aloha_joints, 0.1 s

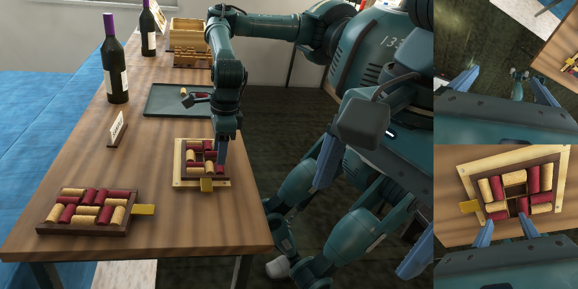R joints 91 23 -99 98 -90 81 90, 441 -48 877, 0 1 -100, -26 -97 -1, 55. L joints -32 133 34 87 126 -86 20, 467 362 1087, 0 0 -100, 0 -100 0, 110. Torso joints 352. Base. Camera 698 490 1302, -35 -75 -56, -93 37 8
[-0.554, 2.317, 0.587, 1.527, 2.191, -1.503, 0.351, 1.00, 1.591, 0.399, -1.727, 1.708, -1.576, 1.415, 1.571, 0.50, 0.352, 0.000, 0.000, 0.000]

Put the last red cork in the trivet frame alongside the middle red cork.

[-0.553, 2.318, 0.588, 1.526, 2.192, -1.506, 0.352, 1.00, 1.626, 0.538, -1.719, 1.821, -1.557, 1.436, 1.436, 0.50, 0.351, 0.000, 0.000, 0.000]
